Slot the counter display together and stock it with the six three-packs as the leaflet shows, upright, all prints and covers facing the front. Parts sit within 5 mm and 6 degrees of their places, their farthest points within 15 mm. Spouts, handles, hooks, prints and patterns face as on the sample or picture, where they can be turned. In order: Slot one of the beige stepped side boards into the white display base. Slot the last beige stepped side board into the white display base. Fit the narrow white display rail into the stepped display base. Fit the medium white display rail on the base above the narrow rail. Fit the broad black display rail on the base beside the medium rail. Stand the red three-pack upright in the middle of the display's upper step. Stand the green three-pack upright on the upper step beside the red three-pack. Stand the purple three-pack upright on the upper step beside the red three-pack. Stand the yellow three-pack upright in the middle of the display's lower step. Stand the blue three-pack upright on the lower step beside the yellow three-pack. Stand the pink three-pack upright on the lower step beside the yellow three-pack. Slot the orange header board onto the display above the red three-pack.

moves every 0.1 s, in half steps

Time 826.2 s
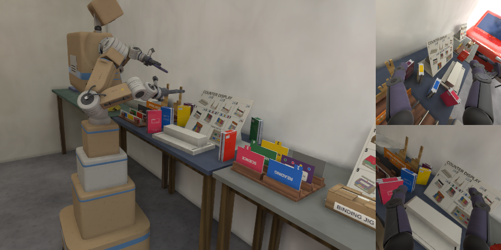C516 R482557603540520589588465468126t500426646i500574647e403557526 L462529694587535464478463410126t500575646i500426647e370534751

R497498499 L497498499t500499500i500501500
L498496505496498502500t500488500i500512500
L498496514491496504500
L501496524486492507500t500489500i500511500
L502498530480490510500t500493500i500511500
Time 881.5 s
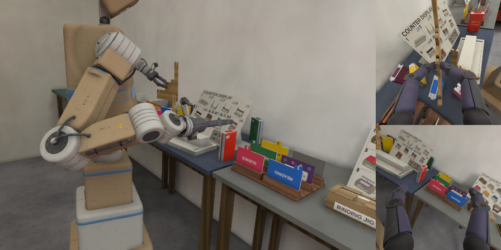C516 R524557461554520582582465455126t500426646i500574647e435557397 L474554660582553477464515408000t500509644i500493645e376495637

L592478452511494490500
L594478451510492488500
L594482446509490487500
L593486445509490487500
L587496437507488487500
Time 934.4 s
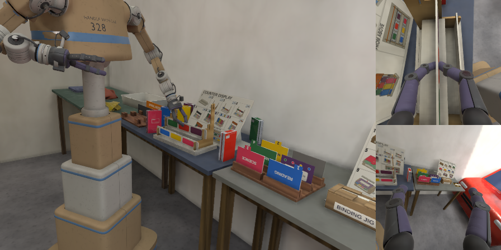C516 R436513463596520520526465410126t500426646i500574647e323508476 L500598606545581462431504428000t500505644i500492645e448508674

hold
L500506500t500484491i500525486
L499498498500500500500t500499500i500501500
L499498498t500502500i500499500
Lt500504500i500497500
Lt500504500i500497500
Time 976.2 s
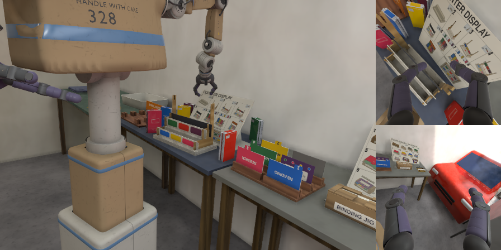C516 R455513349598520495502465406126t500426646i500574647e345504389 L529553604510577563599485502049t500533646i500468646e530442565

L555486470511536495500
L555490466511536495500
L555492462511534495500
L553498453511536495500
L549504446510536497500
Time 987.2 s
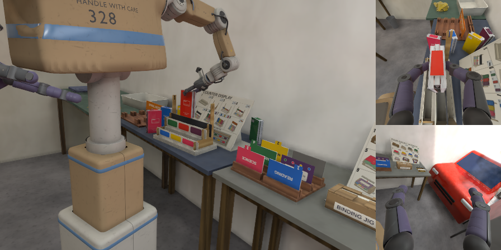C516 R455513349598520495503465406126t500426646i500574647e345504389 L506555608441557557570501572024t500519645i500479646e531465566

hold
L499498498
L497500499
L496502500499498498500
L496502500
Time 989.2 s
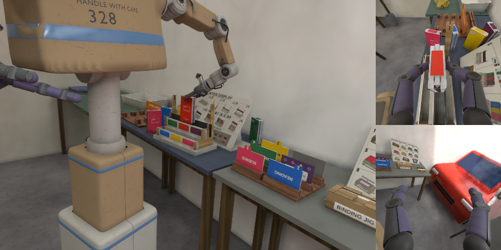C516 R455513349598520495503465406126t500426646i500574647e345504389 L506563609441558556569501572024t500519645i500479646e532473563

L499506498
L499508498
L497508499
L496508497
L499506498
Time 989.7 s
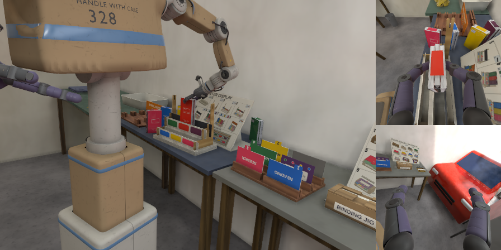C516 R455513349598520495503465406126t500426646i500574647e345504389 L506566609441558556569501572024t500519645i500479646e532476562

L499506498
L499508498
L498508496
L498506496
L499506498
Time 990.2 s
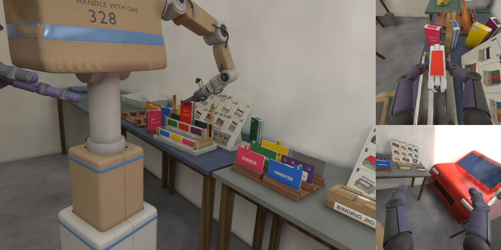C516 R455513349598520495503465406126t500426646i500574647e345504389 L506569609441558556569501572024t500519645i500479646e532479561

L499506498
L499508498
L497508499
L496506497
L499506498
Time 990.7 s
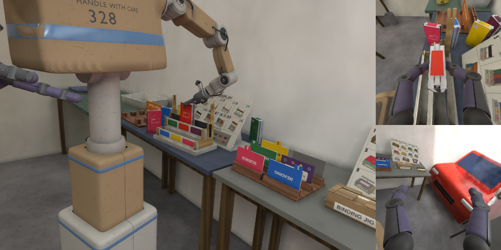C516 R455513349598520495503465406126t500426646i500574647e345504389 L506572609441558556569501572024t500519645i500479646e532482560

L499506498
L499508498
L499508498
L499508498
L499506498
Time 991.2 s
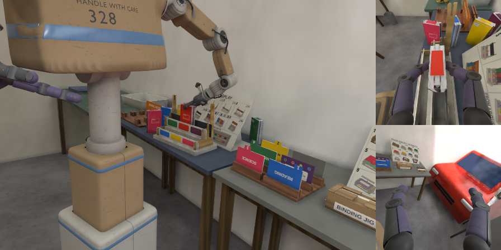C516 R455513349598520495503465406126t500426646i500574647e345504389 L506575609441558556569501572024t500519645i500479646e532485559

L499506498
L499504498
hold
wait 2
L497500499t500484494i500528488
Lt500500501i500501500
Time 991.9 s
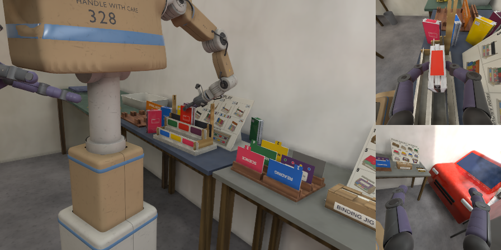C516 R455513349598520495503465406126t500426646i500574647e345504389 L506577609441557556569501572025t500519645i500478646e532487558

Lt500502500i500498500
Lt500504500i500496500
Lt500507499i500495500
Lt500508500i500495500
L499496498t500505500i500497500
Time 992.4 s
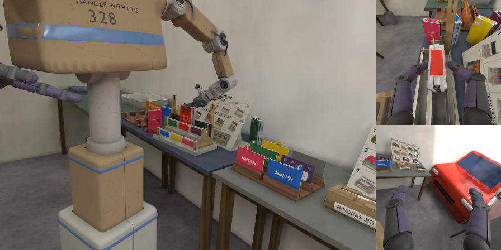C516 R455513349598520495502465406126t500426646i500574647e345504389 L506577609441558556569501572039t500528645i500472646e532487558

Lt500502501
hold
hold
L507480492
L514462484
L521452479
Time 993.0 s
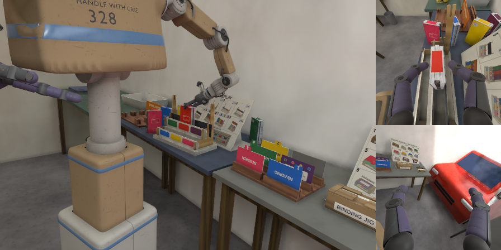C516 R455513349598520495502465406126t500426646i500574647e345504389 L509572606441558556569501572041t500529646i500472646e533483559

L521452480500498500500t500505500i500496500
L518450487497494495500
L513450498494490487500t500504500
L507454510490486480500
L504454516488482477500
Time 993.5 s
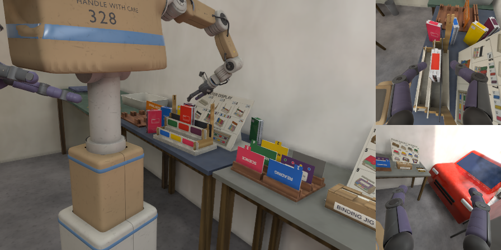C516 R455513349598520495502465406126t500426646i500574647e345504389 L513560605443567549563497577049t500533646i500468646e532468565

L504450516487478475500
L504448512487480475500
L504456507489484479500e469434518
L503464505492488484500
L501480502
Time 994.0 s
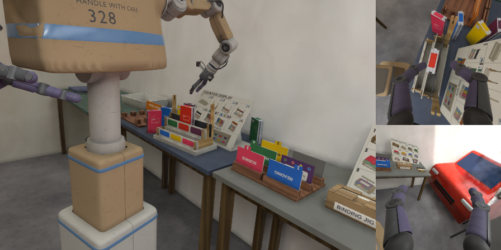C516 R455513349598520495502465406126t500426646i500574647e345504389 L514550608451580535551494586049t500533646i500468646e525448570

L500490500499496498500
hold
L499498498500500500500
hold
B499500500
B494502500
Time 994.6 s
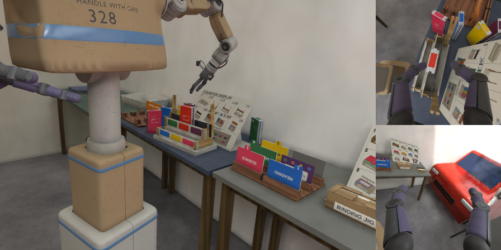C516 R455513349598520495503465406126t500426646i500574647e345504389 L514550608451580534550494586049t500533646i500468646e524447570

B485507500
L496498502 B474512500
B464516500
B456519501
B450521501
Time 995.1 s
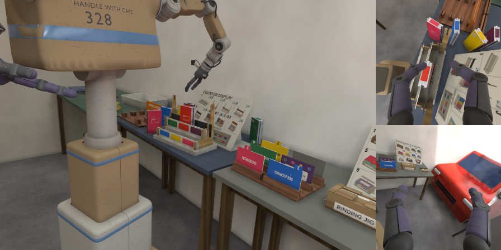C516 R447513363598520495503465406126t500426646i500574647e336503404 L506550622451580534550494586049t500533646i500468646e516447584

B446523501
B445523500
B447523500
B452521500
B458518501
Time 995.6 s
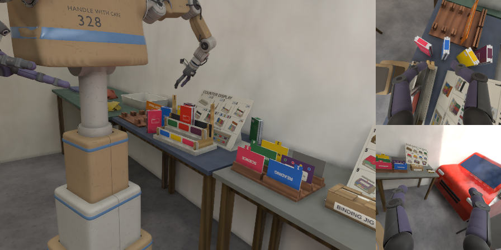C516 R432513390598520495503465407126t500426646i500574647e322504429 L491550649451580534550494586049t500533646i500468646e501447610

B466514501
B477510500
B488505500
B495504500
B496506500
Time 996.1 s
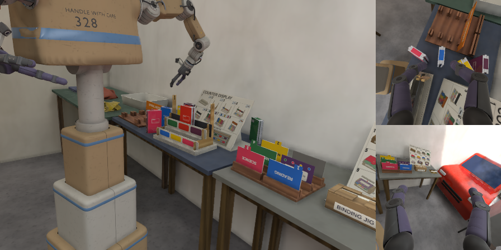C516 R426513399598520496503465406126t500426646i500574647e316504438 L485550658451580534550494587049t500533646i500468646e495447621

B493511500
B489517500
B485523500
B481528500
B478532500
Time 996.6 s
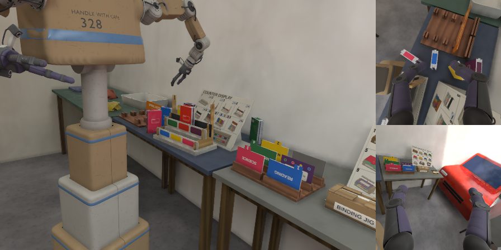C516 R427514411598520496503465406126t500426646i500574647e317504451 L485550670451580534550494587049t500533646i500468646e495447632

B475536500
B473539501
B473540501
B471542500
B472542500
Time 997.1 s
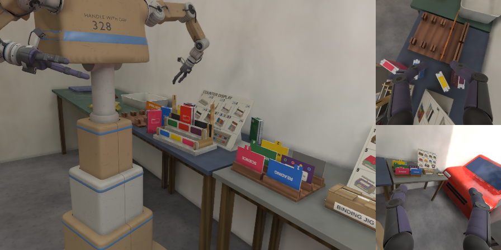C516 R428513436598520496503465406126t500426646i500574647e318504476 L486550695451580534550494587049t500533646i500468646e496447657

B472541500
B473540500
B474538500
B476535500
B479530500
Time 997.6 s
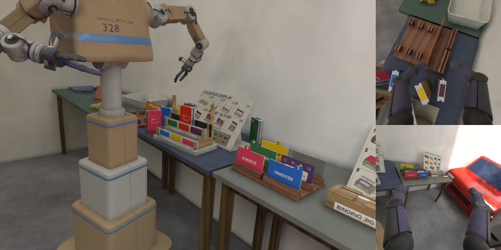C516 R429513462598520496503465407126t500426646i500574647e319504500 L487550720451580534550494587049t500533646i500468646e497447682

B482526500
B486521501
B489516500
B493510500
hold
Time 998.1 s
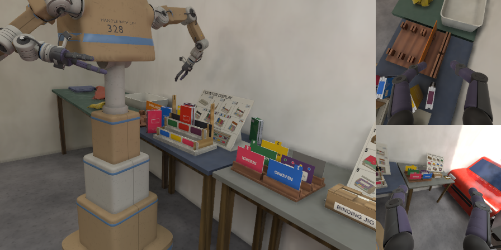C516 R429513474598520496503465407126t500426646i500574647e319504513 L487550733451580533550494587049t500533646i500468646e497447695

hold
hold
hold
hold
hold
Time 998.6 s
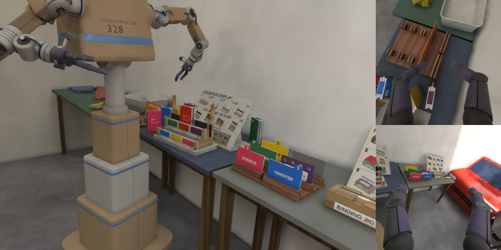C516 R429513474598520496503465406126t500426646i500574647e319504513 L487550733450580534550494587049t500533646i500468646e498447695

hold
hold
hold
R498502496 L499500498
R499510498e500512500 L499510498e504510496
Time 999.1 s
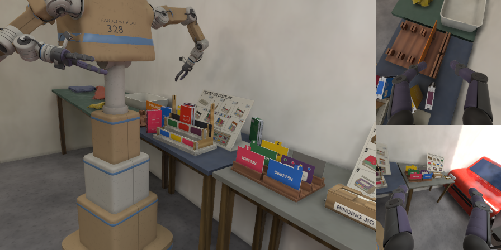C516 R429514474598520496503465406126t500426646i500574647e319504513 L487551733451580534550494587049t500533646i500468646e498448695

R499524498e500526500 L499522498e508520494
R499538498e500538500 L496534497e508532494
R499546498e501542502 L499544498e510542493
R497550499e501542502 L499548498e509546496
R497544499e498540501 L499542498e505542497
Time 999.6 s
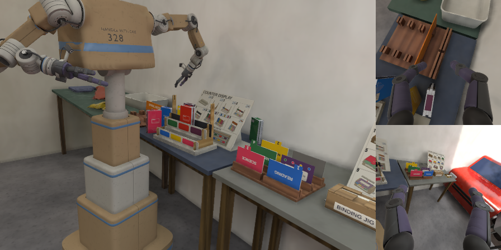C516 R429525474598520496503465406126t500426646i500574647e319513513 L487562733450580534550494587049t500533646i500468646e500457693

R497540499e500542500 L499538498e503540496
R498540496e499542498 L497538499e503540496
R498542496e499542498 L497538499e503540496
R499544498e500544500 L499542498e505542497
R497542499e500542500 L499540498e505542497
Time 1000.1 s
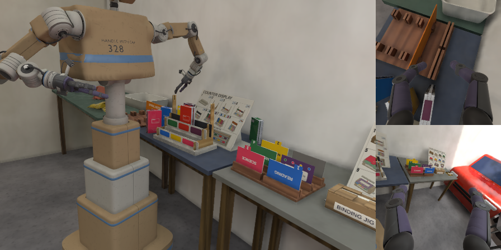C516 R429537474598520496503465406126t500426646i500574647e319524513 L487573733450580534550494587049t500533646i500468646e501468693

R497540499e500542500 L499538498e503540496
R499540498e499542498 L499538498e503540496
R499544498e500544500 L497542499e504542498
R499544498e500542500 L497542499e504542496
R497538499e499540498 L499534498e504536496
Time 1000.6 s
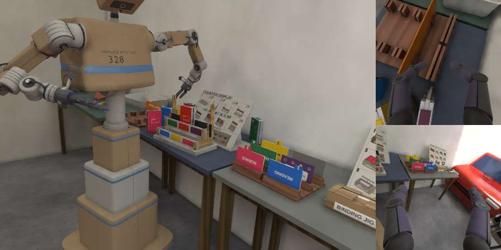C516 R429548474598520496503465406126t500426646i500574647e319536513 L487585733450580534550494587049t500533646i500468646e502479692

R497526499e497536495 L499524498e502526495
R499514498e498522496 L498512496e503514496
Re499506498
hold
hold
hold
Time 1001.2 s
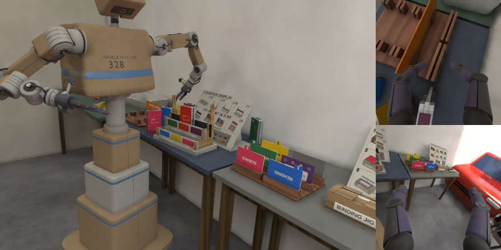C516 R430551474598520496503465406126t500426646i500574647e319540513 L487587733450580534550494587049t500533646i500468646e503482691

L506490495500492496500
L516480487497484490500
L526470480496478484500
L532466475495474480500
L538466472494470479500
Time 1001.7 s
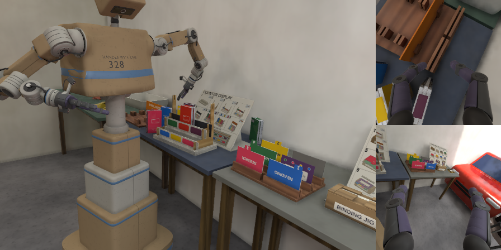C516 R430551474598520496503465406126t500426646i500574647e319540513 L493583729455586525536492593049t500533646i500468646e501476691

L539468471494468479500
L543472470494466479500
L545478469492466479500
L545484469492468479500
L547486468492468479500
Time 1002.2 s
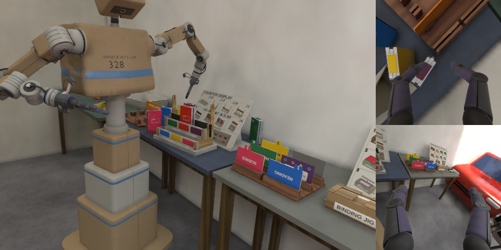C516 R430551474598520496503465406126t500426646i500574647e319540513 L505577721467594507505494600049t500533646i500468646e495470692

L548488467493468481500
L553492467493466481500
L555494466491466482500
L555496463491466482500
L560496463491466482500
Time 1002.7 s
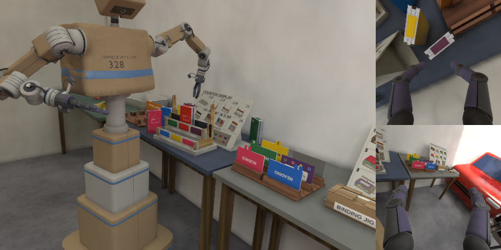C516 R430551474598520496503465406126t500426646i500574647e319540513 L520576712484598493474502597049t500533646i500468646e492471694

L560496463489466483500
L561496461487468484500
L564496459487466484500
L565498456488466486500
L565498456488466486500
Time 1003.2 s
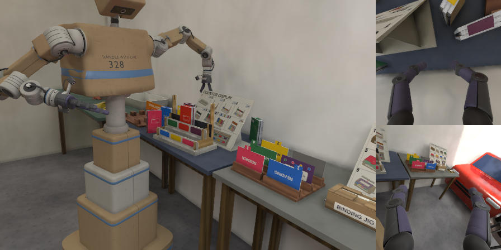C516 R430551474598520496503465406126t500426646i500574647e319540513 L537575701502598481447517583049t500533646i500468646e491476696

L568496457487466487500
L571496453487466487500
L571498453486466489500
L572498451486466489500
L572498446484466490500
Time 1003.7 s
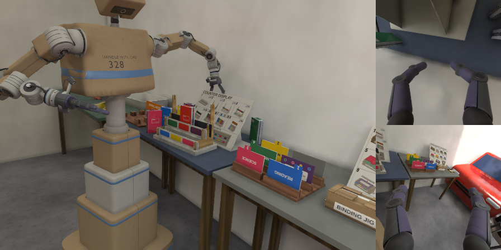C516 R430551474598520496503465406126t500426646i500574647e319540513 L557576689519594472427533560049t500533646i500468646e494483697

L569496445482466491500
L569498441481466494500
L565498438481466494500
L563500433480468496500
L558502428477470498500
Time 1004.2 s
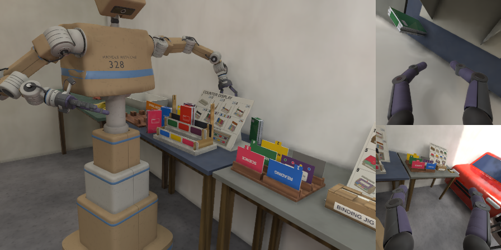C516 R430551474598520496503465406126t500426646i500574647e319540513 L575576673533587464415544528049t500533646i500468646e500491694

L557504422475470499500
R497498499 L555504419474472502500
L551506414470474504500
L547506414471474505500
L543506416471476505500
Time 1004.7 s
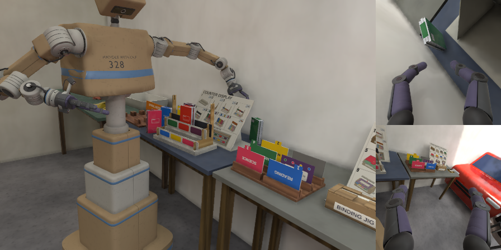C516 R430551474598520496503465406126t500426646i500574647e319540513 L590578651541578453410544495049t500533646i500468646e509500687

L540504420473478504500
L531502433478482504500
L521500453484488504500
L509498478491494500500
L501496493
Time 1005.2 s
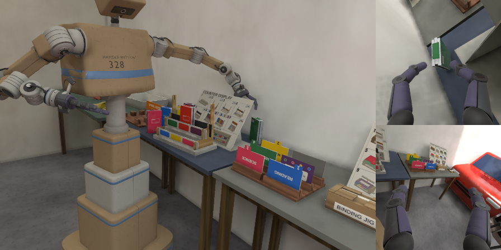C516 R430551474598520496503465406126t500426646i500574647e319540513 L598579636545571446411537475049t500533646i500468646e515506680

L497496499
L497496499500500500500
hold
hold
L504508491
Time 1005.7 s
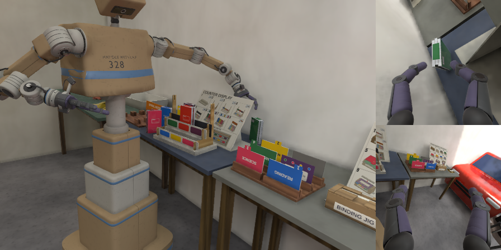C516 R430551474598520496503465406126t500426646i500574647e319540513 L599579636545571446411537475049t500533646i500468646e515506680

L513522480
L520532472
L522536469
L521536470
L520532472
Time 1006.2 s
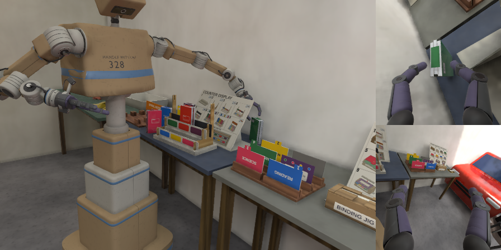C516 R430551474598520496503465406126t500426646i500574647e319540513 L604588629545571445410537475049t500533646i500468646e520513670

L517526476
L514520479
L507510487
L500502496
hold
